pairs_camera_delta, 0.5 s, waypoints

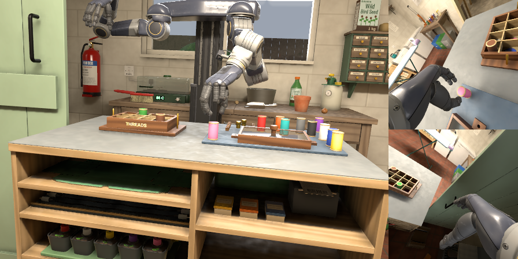R -392 -440 1355, -5 98 18, -36 15 -92, 96, tips 15 -12 123, 21 106 124, 4 106 125, -13 107 122, -28 104 102. L 63 -58 965, -5 98 18, 78 -8 62, 40, tips 15 -20 124, 24 -74 125, 6 -75 126, -10 -40 66, -21 -39 60. Base. Camera 1115, 5 -98 -18

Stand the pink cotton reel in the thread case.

R: position x=+0 y=+0 z=+0 rotation rx=+0.1 ry=+0.0 rz=+0.0 thumb thumb_x=+0 thumb_y=+0 thumb_z=+0 | L: position x=-3 y=+38 z=+7 rotation rx=+0.1 ry=+0.0 rz=+0.0 grip=+1 thumb thumb_x=+0 thumb_y=+0 thumb_z=+0 index index_x=+0 index_y=+0 index_z=+0 middle middle_x=+0 middle_y=+0 middle_z=+0 ring ring_x=+0 ring_y=+0 ring_z=+0 little little_x=+0 little_y=+0 little_z=+0 | base forward=+0 left=+0 turn_left=+0.0
